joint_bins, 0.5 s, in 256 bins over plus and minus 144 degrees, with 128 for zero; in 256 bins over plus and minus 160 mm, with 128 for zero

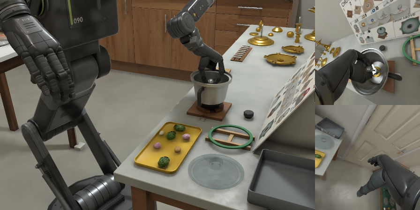R joints 51 76 -25 117 -107 87 -148, 424 -379 320, 0 0 -100, 100 0 0, 96, tips 15 -12 123, 21 106 124, 4 106 125, -13 107 122, -28 104 102. L joints 88 47 -108 123 49 -98 130, 408 238 118, 0 0 -100, -64 -77 0, 18, tips 15 -30 124, 24 -63 125, 7 -63 125, -10 -43 55, -22 -42 51. Torso joints 338. Base. Camera 991 -700 584, -59 67 -46, 76 65 -3

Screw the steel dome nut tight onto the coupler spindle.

128 128 128 128 128 128 128 255 128 128 128 128 128 128 128 128 128 128 128 128 128 128 128 126 127 127 127 126 129 129 7 128 128 128 128 128 128 128 128 128 128 128 128 128 128 128 128 128 128 128
